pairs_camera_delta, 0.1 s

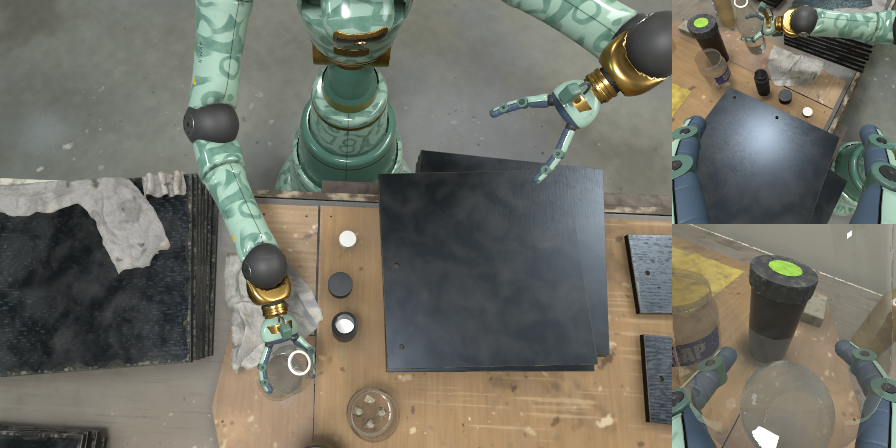R -68 231 784, 22 98 0, -91 21 -35, 57, tips 0 -33 97, 0 34 98. L 221 -98 638, -69 52 50, -43 -85 30, 83, tips 0 50 96, 0 -49 97. Camera 978, 0 -30 -95

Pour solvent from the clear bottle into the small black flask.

R: position x=+1 y=-4 z=-2 rotation rx=-2.0 ry=-8.4 rz=-3.1 grip=-14 thumb thumb_x=+0 thumb_y=+11 thumb_z=+0 index index_x=+0 index_y=-15 index_z=+1 | L: position x=+0 y=+0 z=+0 rotation rx=-0.1 ry=+0.0 rz=+0.0
